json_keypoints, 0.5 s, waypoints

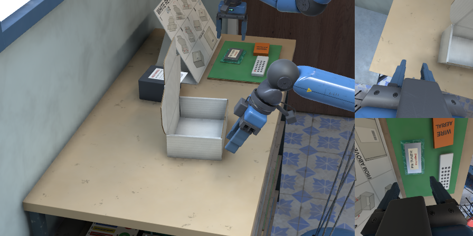R 461 -539 116, 1 -1 -100, -99 14 -1, 79. L 461 219 151, 50 -3 -87, -6 -100 0, 40. Base. Camera 492 1469 976, 7 -85 -52, -100 -7 -2
{"right": {"points": [459.1, -538.0, 236.0, 509.5, -546.2, 116.7, 411.9, -531.8, 115.3]}, "left": {"points": [401.5, 222.8, 255.0, 459.7, 189.4, 151.2, 463.3, 249.1, 151.2]}, "base": [0.0, 0.0, 0.000]}

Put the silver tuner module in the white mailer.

{"right": {"points": [450.5, -583.1, 192.6, 498.2, -595.6, 72.6, 402.7, -570.7, 72.6]}, "left": {"points": [401.4, 222.5, 255.1, 459.6, 189.2, 151.2, 463.3, 248.9, 151.3]}, "base": [0.0, -0.1, 0.000]}
